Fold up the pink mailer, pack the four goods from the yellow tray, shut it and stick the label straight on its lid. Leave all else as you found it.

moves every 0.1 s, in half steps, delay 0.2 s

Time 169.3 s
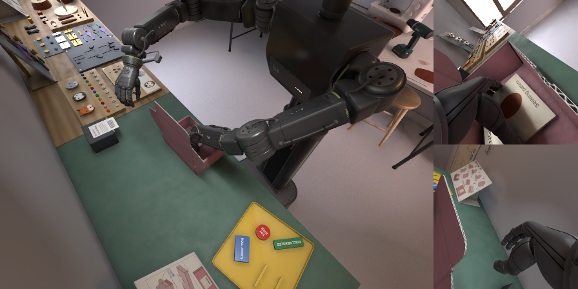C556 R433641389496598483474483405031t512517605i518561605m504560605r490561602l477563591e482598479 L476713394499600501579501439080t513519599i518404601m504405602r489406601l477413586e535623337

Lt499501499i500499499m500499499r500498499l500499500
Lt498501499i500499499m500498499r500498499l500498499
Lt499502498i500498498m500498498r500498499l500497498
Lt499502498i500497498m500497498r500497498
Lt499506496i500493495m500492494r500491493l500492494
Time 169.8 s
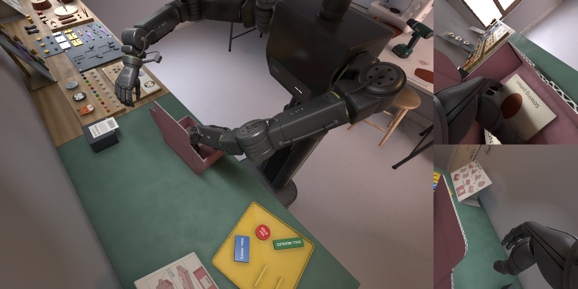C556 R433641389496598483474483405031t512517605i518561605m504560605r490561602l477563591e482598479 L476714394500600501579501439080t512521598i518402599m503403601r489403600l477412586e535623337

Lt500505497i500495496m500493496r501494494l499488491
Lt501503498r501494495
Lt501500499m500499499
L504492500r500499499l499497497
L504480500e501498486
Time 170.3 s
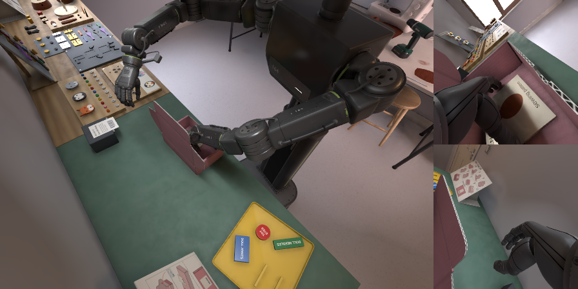C556 R433641389496598483474483405031t512517605i518561605m504560605r490561602l477563591e482598479 L476714394500600500579500439080t513526594i518396594m503395596r490395593l476401576e535623337

L504458500l500499499e504496470
L504434500e507492455
L506410498e510486443
L508390495e512484439
L527398480500500498500e517480429
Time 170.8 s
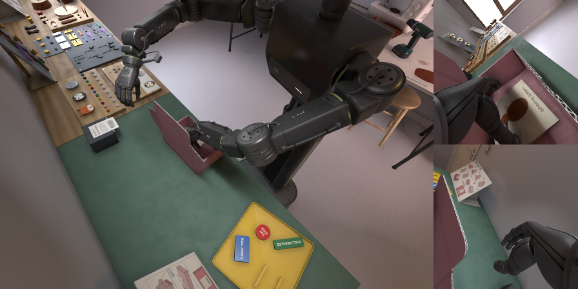C556 R433641389496598483474483405031t512517605i518561605m504560605r490561602l477563591e482598479 L476704394500600500579500439080t513526594i518396594m503396596r490395593l476399575e536622330

L559428454502500494500
L585460428503498492500
L598476409505498490500
L599484399507496489500
L597486395507494489500e579474394
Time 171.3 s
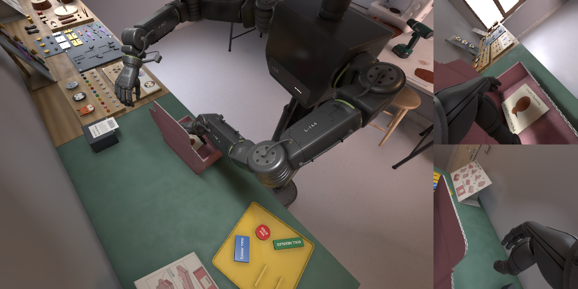C556 R433641389496598483474483405031t512517605i518561605m504560605r490561602l477563591e482599479 L487690384503600502580498440080t513526594i518396594m503396596r490395593l476399575e544619311

L595490393507492491500
L593492391507492491500
L593498389508490493500
L593502389506490494500
L586508386504486494500e606468437
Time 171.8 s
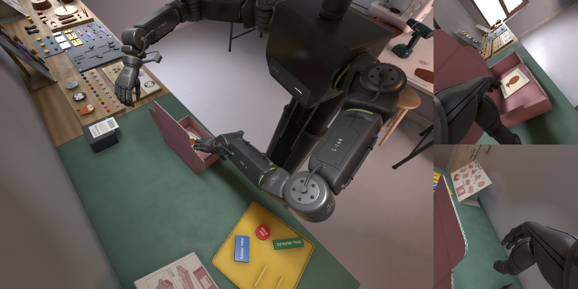C556 R433641389496598483474483405031t512517605i518561605m504560605r490561602l477563591e482599480 L506688362508599507583498444080t513526594i518396594m503396596r490395593l476399575e563615290

L576512381502484496500e603464447
L564514375500480496500e595462457
L549514370496478498500
L537512367494476500500
L531510364494474502500
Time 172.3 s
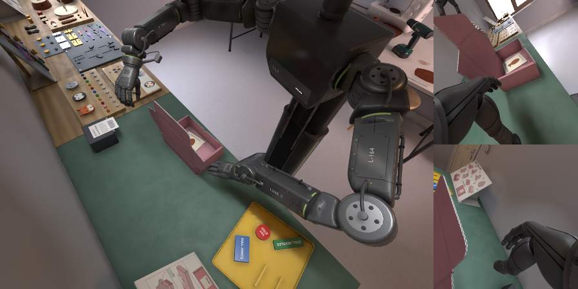C556 R433641389496598483474483405031t512517605i518561605m504560605r490561602l477563591e482599479 L521690337509599509589496454080t513526594i518396594m503396596r490395593l476399575e586608279

L527508364492472505500
L525506362492472505500
L527506364490472505500
L527504364490472505500
L527502364490472507500e542476497
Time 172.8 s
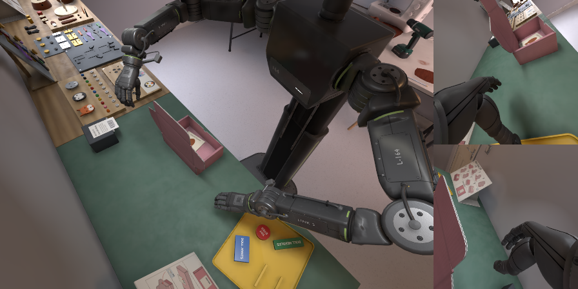C556 R433641389496598483474483405031t512517605i518561605m504560605r490561602l477563591e482599479 L527692308505600506596497473080t513526594i518396594m503396596r490395593l476399575e601602276

L529502364490472507500e534476498
L525500388492476507500e522480499
L517500431e512488499
hold
L503498492498498500500
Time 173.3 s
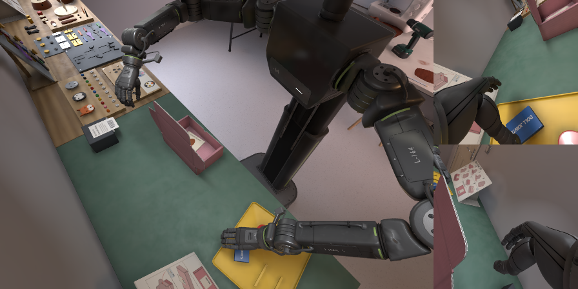C556 R433641389495598483474483405031t512517605i518561605m504560605r490561602l477563591e482599479 L532692283500600501600500490080t513526594i518396594m503396596r490395593l476399575e608597276

hold
hold
L504528500t500499501i500503502m500502502r500503502l501502502
L504556498t500494504i500508506m500508506r500508506l501507506
L504574498t500490507i500512508m500511508r500512508l501510509
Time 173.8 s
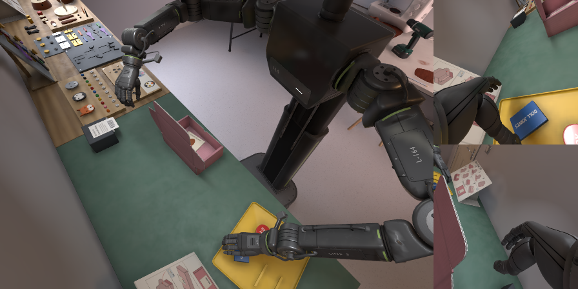C556 R433641389495598483474483405031t512517605i518561605m504560605r490561602l477563591e482599479 L532693282500600500600500491080t513525594i518396595m503396596r490395593l476399575e608598276

L502572500t500490506i500512507m500512507r500512507l500510508
L504564502t500493504i500513506m500513504r500513504l500510507
L504552502t500495502i500512503m500513502r500512502l500510506
L502542502t500495503i500510502m500510501r500507501l500508504
L502534502t500495502r500505500
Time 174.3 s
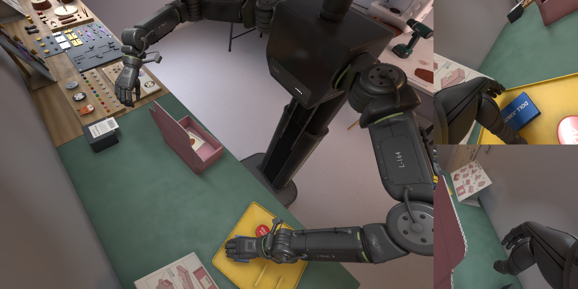C556 R433641389496599483474483405031t512517605i518561605m504560605r490561602l477563591e482599479 L532706282500600501600500491080t513514601i518412604m503412605r490412602l476413586e604605277

L500522502t500491502l500501501
Lt500498500i500502500
Lt500491503i500505501m500503500
L502500502t500496501i500501500m500501500
Lt500489501i500502500m500502500
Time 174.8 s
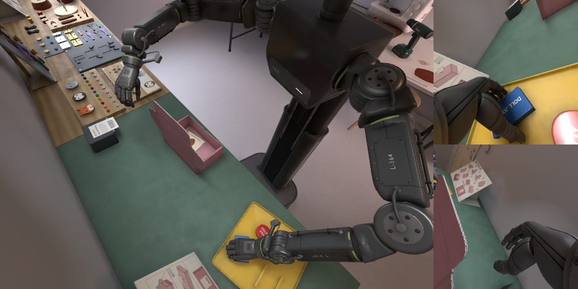C556 R433641389495599483474483405031t512517605i518561605m504560605r490561602l477563591e482599479 L532712282500600501600500491072t513506604i518422606m504420605r490419602l476418589e602611278

Lt500485500i500505500m500503500
Lt500484500i500507500m500504500r500506500l500505502
Li500506500m500505500r500508500l500507503
L500492502t501490499i500505500m500505500r500509500l500509502
L500478502t500494499m500504500r500506500l500507501
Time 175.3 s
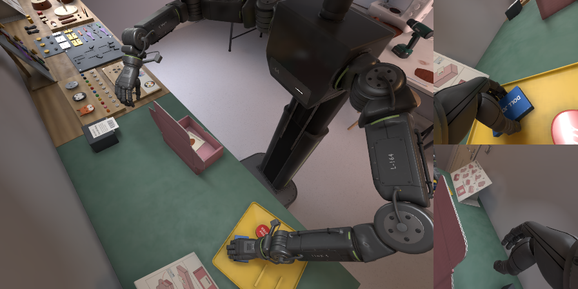C556 R433641389495598483474483405031t512517605i518561605m504560605r490561602l477563591e482599479 L532712282500600500600500491051t513490606i518428606m504424605r490424602l476422591e602611278

L500452500t500494499i500507500m500504500r500505500l500505500
L502422500t500492498i500509499m500505499r500502500l500504500
L497418522502502500500
L490438557504508496500t500489498l500503500
L480464592506514494500t500488499m500503500l500503500
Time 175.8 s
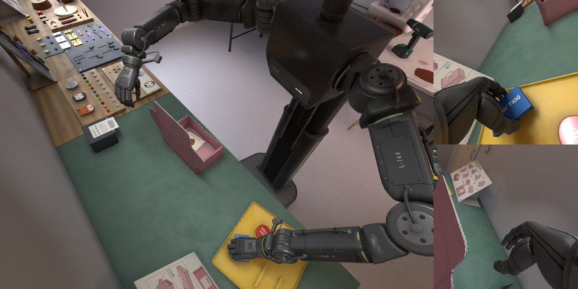C556 R433641389495599483474483405031t512517605i518561605m504560605r490561602l477563591e482599479 L532702282500600500600500491048t513491604i518430605m504429605r490429602l477432592e606603276

L472480614508518493500
L470486624508520493500
L473486628508518495500
L475486630506518496500e454526507
L477484632506518498500e449528509
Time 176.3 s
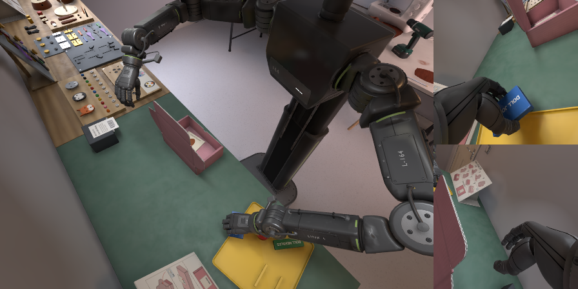C556 R433641389496599483474483405031t512517605i518561605m504560605r490561602l477563591e482599479 L527697304505600504598496479048t513490604i518430605m504429605r490429602l477434592e602605277

L477484632506516498500
L477482630506516498500
L477482630504514500500
L475482628502514500500
L468480626502512502500
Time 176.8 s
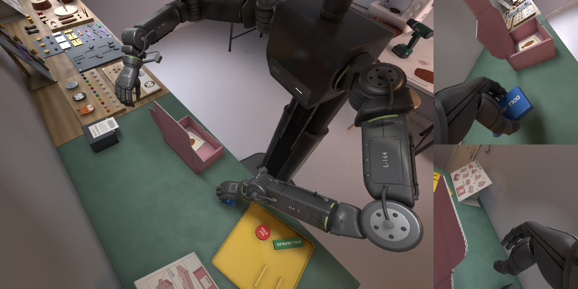C556 R433641389496599483474483405031t512517605i518561605m504560605r490561602l477563591e482599479 L521693331508599507595495468048t512490604i518430605m504429605r490429602l477434592e591612279

L458478623502510502500e412534538
L444476616500508504500
L431476609500506506500
L421478602498504506500
L417484600498504506500
